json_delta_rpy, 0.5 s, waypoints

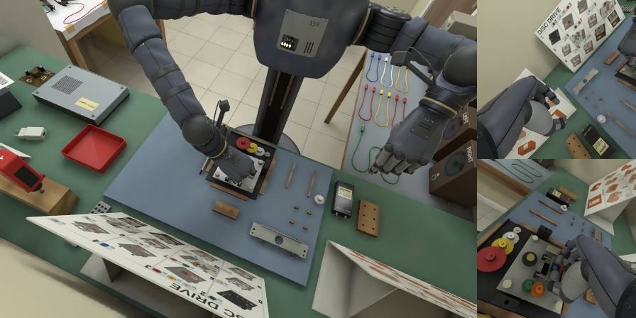R 487 -66 51, -19 0 -98, 14 99 -2, 6, tips 17 32 107, 18 60 108, 6 45 63, -10 42 56, -22 42 51. L 502 223 275, 0 0 -100, -93 38 0, 15, tips 15 -26 124, 15 -68 126, 7 -44 74, -10 -40 66, -21 -39 60. Camera 869 -32 708, -54 -6 -84, -26 96 10

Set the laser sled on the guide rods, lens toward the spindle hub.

{"right": {"position": {"x": -0.1, "y": 0.0, "z": -3.8}, "rotation": {"roll": 0.0, "pitch": -0.1, "yaw": 0.1}, "grip": 0.00, "thumb": {"thumb_x": 0.1, "thumb_y": 5.9, "thumb_z": -3.0}, "index": {"index_x": 1.2, "index_y": -6.8, "index_z": -3.3}, "middle": {"middle_x": 0.0, "middle_y": -0.7, "middle_z": 0.8}, "ring": {"ring_x": -0.1, "ring_y": 0.2, "ring_z": -0.1}, "little": {"little_x": 0.6, "little_y": -0.4, "little_z": 0.2}}, "left": {"position": {"x": -0.1, "y": -0.3, "z": 0.1}, "grip": 0.16, "thumb": {"thumb_x": -0.1, "thumb_y": 0.7, "thumb_z": 0.0}, "index": {"index_x": 0.1, "index_y": 0.0, "index_z": 0.1}, "middle": {"middle_x": 0.0, "middle_y": -0.1, "middle_z": 0.2}, "ring": {"ring_x": 0.0, "ring_y": -0.1, "ring_z": -0.3}, "little": {"little_x": 0.4, "little_y": 0.0, "little_z": -0.3}}}
